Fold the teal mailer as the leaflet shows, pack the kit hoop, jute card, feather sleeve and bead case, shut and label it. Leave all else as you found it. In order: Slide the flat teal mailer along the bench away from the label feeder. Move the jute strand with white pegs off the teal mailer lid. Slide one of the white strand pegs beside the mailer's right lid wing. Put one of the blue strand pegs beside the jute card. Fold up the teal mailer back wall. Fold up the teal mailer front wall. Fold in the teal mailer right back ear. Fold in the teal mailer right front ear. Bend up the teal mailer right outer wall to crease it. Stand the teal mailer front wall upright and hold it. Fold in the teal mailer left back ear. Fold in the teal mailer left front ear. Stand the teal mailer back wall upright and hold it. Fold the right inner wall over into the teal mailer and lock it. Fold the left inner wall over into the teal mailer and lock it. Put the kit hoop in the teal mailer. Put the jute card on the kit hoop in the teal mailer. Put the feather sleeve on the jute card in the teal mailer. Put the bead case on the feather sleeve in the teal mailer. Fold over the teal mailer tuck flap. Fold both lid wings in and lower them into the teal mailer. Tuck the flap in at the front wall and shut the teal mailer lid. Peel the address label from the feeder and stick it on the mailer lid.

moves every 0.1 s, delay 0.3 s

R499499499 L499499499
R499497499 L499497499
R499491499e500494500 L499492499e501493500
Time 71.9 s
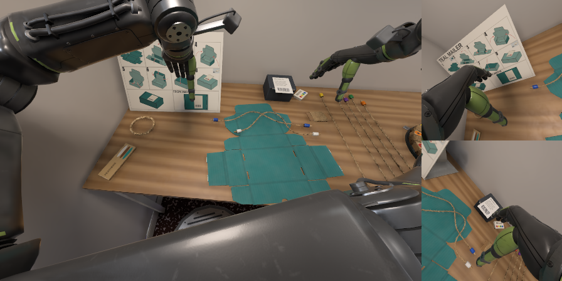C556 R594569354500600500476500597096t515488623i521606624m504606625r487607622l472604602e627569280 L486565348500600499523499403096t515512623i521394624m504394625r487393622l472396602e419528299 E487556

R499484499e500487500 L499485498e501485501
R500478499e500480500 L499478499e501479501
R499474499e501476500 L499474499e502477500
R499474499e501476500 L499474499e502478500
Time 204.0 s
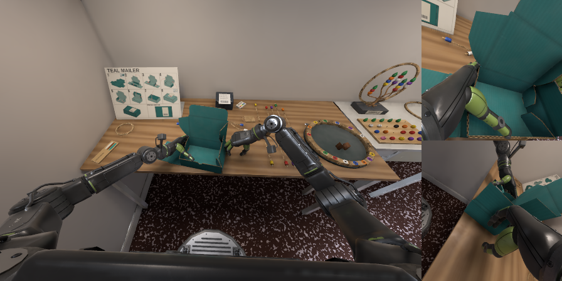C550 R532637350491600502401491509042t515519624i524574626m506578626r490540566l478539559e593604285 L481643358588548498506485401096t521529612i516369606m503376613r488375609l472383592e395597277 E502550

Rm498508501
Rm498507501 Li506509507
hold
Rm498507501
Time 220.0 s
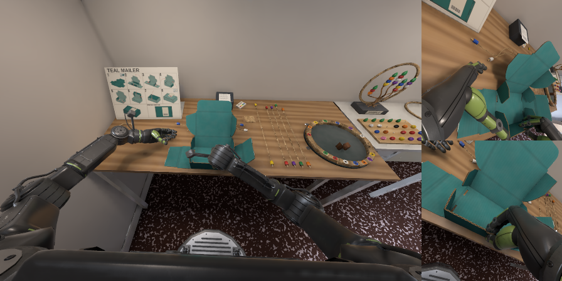C550 R507642337495600492507509599000t515539624i525550625m505551625r490542556l478542551e574614282 L455633366595525482497449414096t515532611i521374611m504374612r488374608l471379588e394592281 E502550

hold
hold
hold
L512497500494497498500t500503496i500496496m500495496r500495496l499496495
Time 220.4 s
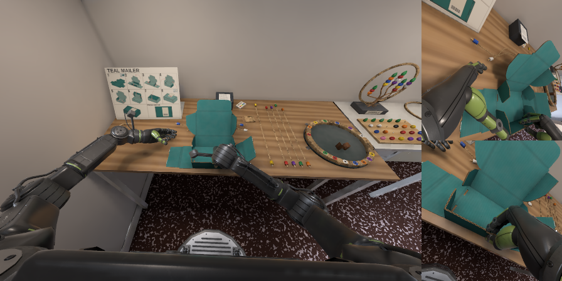C550 R508643338494600492506508600000t515539624i525550625m505551624r490542556l478542551e575614282 L455633367595525483497449414096t515532611i521374611m504374612r488374608l471379588e394592281 E502550

Rt507536481m500487492r500501500 L523496500488493496500t500504496
L530496500486492496500t500503496
L532496500488493497500
L536497500493496499500
L538498499e509499511
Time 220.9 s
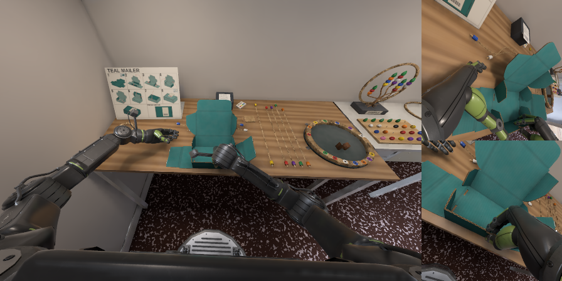C550 R508643338494600492506508600000t515539624i524550625m504551624r490543556l478542551e575614282 L461632367597519486501440420096t515535607i521371607m504370609r487370605l470376584e395592283 E502550

L539498499500500500500e511500512
L537500498e511501511
L530502493504502504500
L522503488507503508500
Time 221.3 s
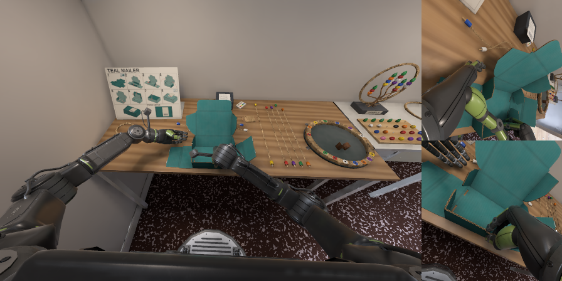C550 R508643338494600492506508600000t514539624i524550625m503551624r490543556l478542551e575614282 L476631368598516489503433426096t515536606i521370607m504369608r487369604l469375584e398591287 E502550

L515505485510503510500
Ri494483492m502486493 L510507483512503511500i501501501
L508508482514501511500
L507508483515500510500
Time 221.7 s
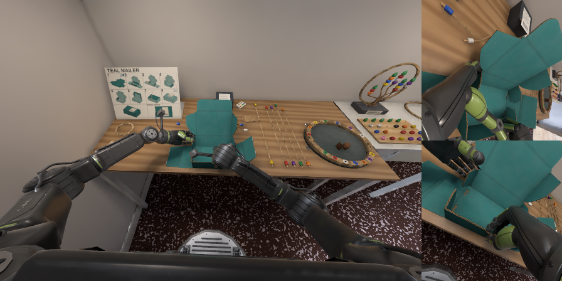C550 R508643338494600492506508600000t515539624i524550625m503551624r490543556l478542551e575614282 L487632365597522488505437422096t515536606i520370606m504369608r487369604l469375584e400590289 E502550

L504509484515501509500i501502502
L502510486516502508500
L499512490516504506500
L497515493516506504500r500502501
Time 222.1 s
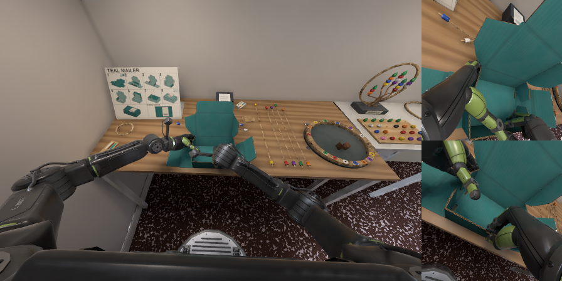C550 R508643338494600492506508600000t515539624i524550625m505551625r490543556l478542551e575614282 L490637358591541494513458410096t515536606i521369605m504369608r488368604l469375584e396590286 E502550

L496517495516508503500i501504503
L495518496514508502500i501504503r500501500
L496513497509505502500i501504503
Rt506537481i495483491m500488493 Lr500499500
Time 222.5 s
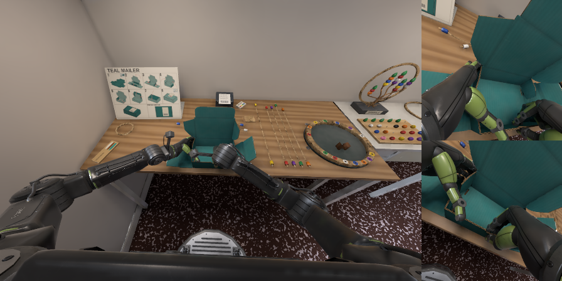C550 R508643339494600492506508600000t515539624i524550625m505551625r490543556l478542551e575614282 L489642355587548499509481402096t515536606i521369606m504369608r488369604l469375584e395594281 E502550

Lt491499502
Lt489498502
Rt504529487i497488494m497492496 Lt486496504i500502502m500502501r500505504l501503504
Rt501510497i499496499m498497499 L500507500t488494504i499504502m500503501r500507505l501505505
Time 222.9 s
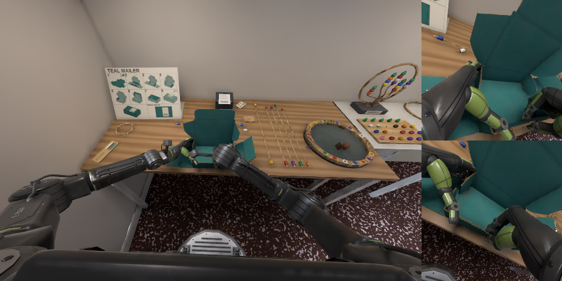C550 R508643339494600492506508600000t515538624i523549625m506551624r490543556l478542551e575615283 L487644355587549499504490401096t526538605i521370607m504369608r488370604l469375584e395593282 E502550

R501503499t500499500i500501500m500501500 L500507501t488494504i499503502
R501489499t500497500i500503500m501503500 L500506503l501502502
R501473499t500495500i500504500m501505500e498492511 L499505504r499500500
R501461501500501501500t500485499i500519499m500518500r500499502l500499504e496488516
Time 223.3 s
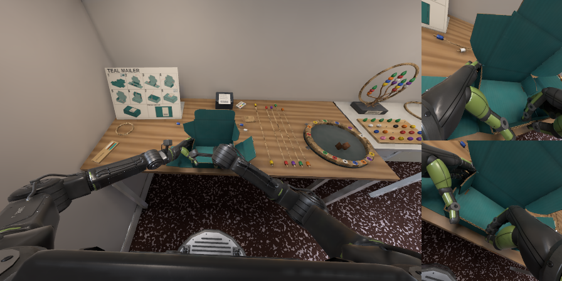C550 R508643339494600493506508600000t515537625i524550626m507551625r490543556l478542551e575614283 L487644355587549499504490401096t526537606i521371607m504371609r488374608l470379588e395592283 E502550

R504458501499503501500t501484499i500523499r500498506l500499503
R511460504499508502500t500492499i500517499m499512500r500499504l501498506 Li501501501
R517464509498513503500t500499500i500507499m498504500l500499503e501485517 Lr501500500
R522471512497516504500r500498503l500500503e507482517
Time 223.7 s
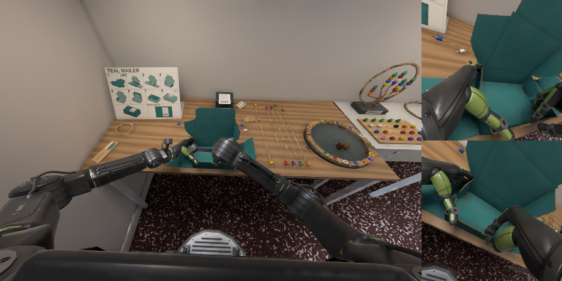C550 R508632338494599492507509599018t515527625i523559627m508563625r490542557l478541552e573611288 L488644355587549498504490401096t525537606i520372608m504372609r487375609l471380589e395591283 E502550

R525476513497517504500i500499500m499500501r500498504l500500502e507485513
R525478513497518504500t500501500e509484512
R524479513497518504500r500500502l501500502e519473517 Lt490495504
R523479514498517504500e525465519 L499506500
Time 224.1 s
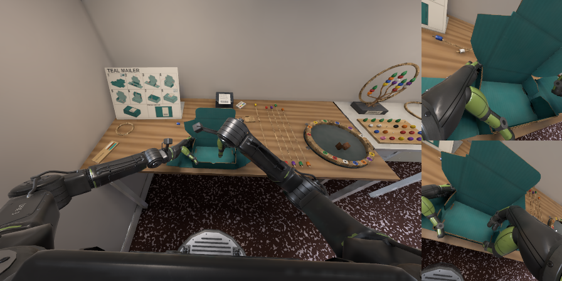C550 R516617343487599490526513596032t515523624i523571625m506570625r490540562l478540557e575605294 L488644355587549498504490401096t525536606i521372608m504372609r488374609l471380589e395591283 E502550

R523481516498517504500r500501501e523466516 Li500502501m500500501
R522483519497518504500l500499501e515471513 Lt490494504m500501501l500501501
R520485521497518504500e509476511 Li500502502
R519487524497517504500e507476510
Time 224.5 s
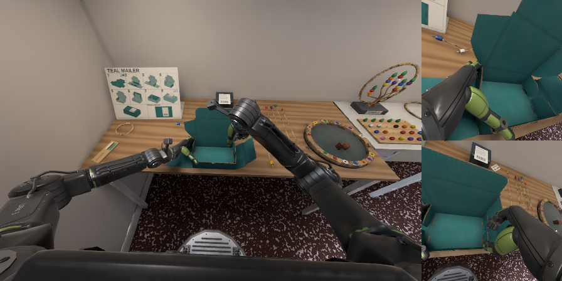C550 R525609349479597491549519585031t515523624i523570625m506570626r490540565l479540559e584592301 L488644355587549498504489401096t526536607i521372608m504372609r488374609l471380589e395591283 E502550

R517488526498517504500e506474510 Li501502502m500501501
R517489527498518504500e505472510 Lt490494504i501503502
R516490525498516504500e503474509 Lt490494504l500501501
R511493516499510502500e502483505
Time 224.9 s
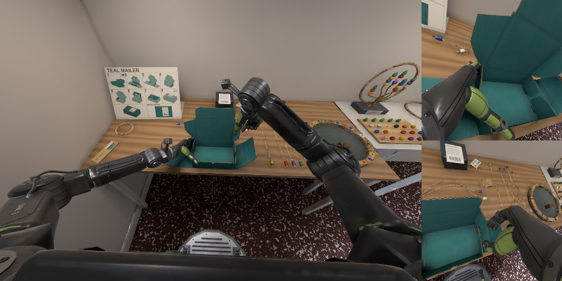C550 R533603359471595493568526569031t515523624i523570625m506570626r490540566l478539560e587581305 L488643355587549498504490401096t526536607i520372609m504373610r488374609l471381590e395591283 E502550

hold
Lt490494504
hold
hold
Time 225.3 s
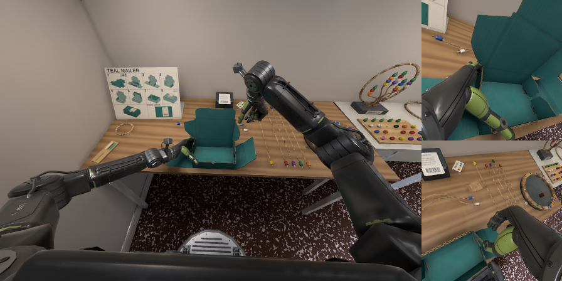C550 R538600368466594497579531554031t515523624i523570625m506570626r490540566l478539560e588574307 L487644355587549498504490401096t526535608i520373610m504374611r488374609l471382591e395591283 E502550

Lt490494504i501503502m500501501
R498503498500502500500t500494500i501506500m500506500
R495509495499504500500e499499501 Ll501500501
R493514494499505500500e501496501
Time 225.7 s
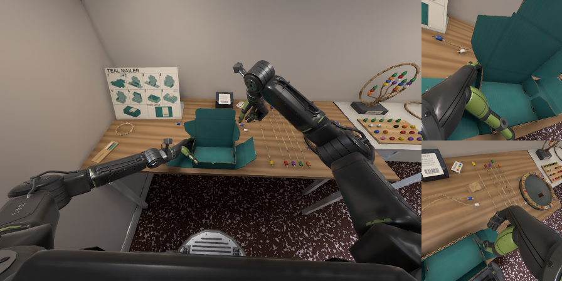C550 R538600368466594497579530554031t515523624i523570625m506570626r490540566l478539560e588574308 L487644355587549498504490401096t526535608i520374610m504374611r488374609l471382591e395591283 E502550

R493515495499504500500i500502500e501495501 Li501502501
R494517497499503500500e501495501 Lt489496503i501501501
R496518499e502497500 Lt489496502r500499500
R498518499500500501500e502501499 Lt489497502m500499500
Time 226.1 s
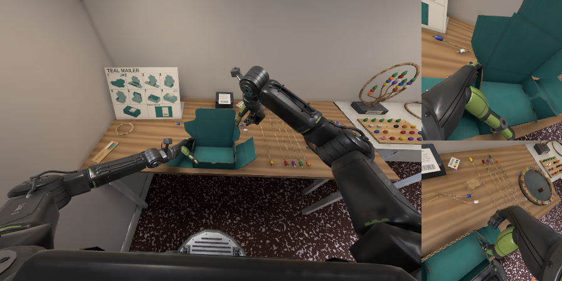C550 R535605366466594498582531549043t515518624i524576625m506576626r490540566l478539560e588573308 L487644355587549498504489401096t526535609i520374610m504375612r488374609l472383592e395591283 E502550

R498518499e500504499 Li500501501
R498514499 Lr500501500
R499507500 Lt489497502
R500501500
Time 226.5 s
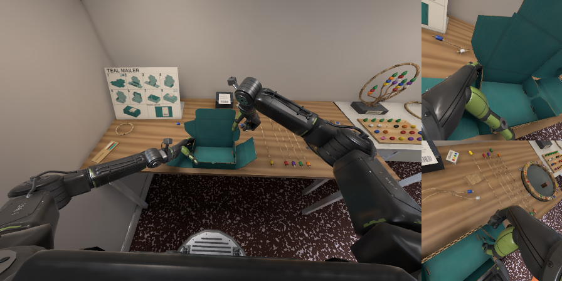C550 R533613366465594498582531548043t515518624i524576625m506576626r490540566l478539560e589573308 L487644355587549498504490401096t526535608i520373610m504374612r488373609l472383593e395591283 E502550

Lr500499500
hold
Rt500505500i500495500m500494500 Li501501500
Lr500501500
Rt500505500i500495500m500494500
Rt500504500i500495500m500494500
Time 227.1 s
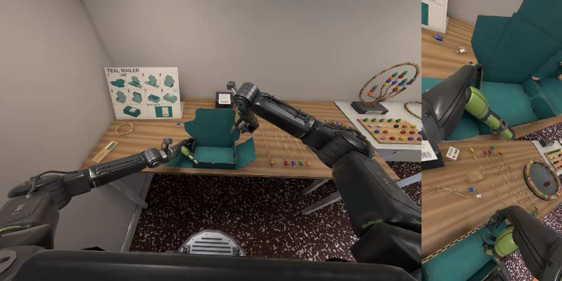C550 R533615366465594498582531548043t515518624i524576625m506576626r490540566l478539560e588574308 L487643355587549498504490401096t526535608i520373610m504374612r488374609l472383593e395591283 E502550

Rt500504500i500495500m500494500 Lr500499500
Rt500504500i500495500m500494500
Rt500504500i500495500m500494500
Rt500504500i500495500m500494500 Lr500501500
